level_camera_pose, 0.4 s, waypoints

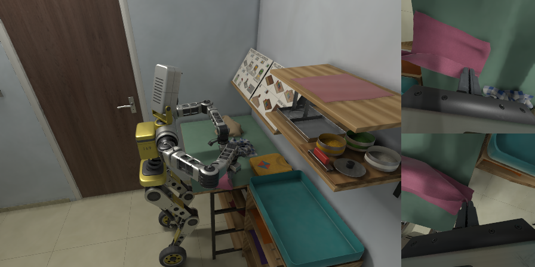R 130 946 1019, -1 100 5, 66 5 -75, 2. L 101 943 1201, 0 100 -1, -11 1 99, 2. Base. Camera 1826, -3 53 85, 100 5 0
R532736505499600505566505425002 L525736550500600499489501599002 B500500500

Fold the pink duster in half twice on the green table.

R526741503499600505566505425000 L519740549500600499489501599004
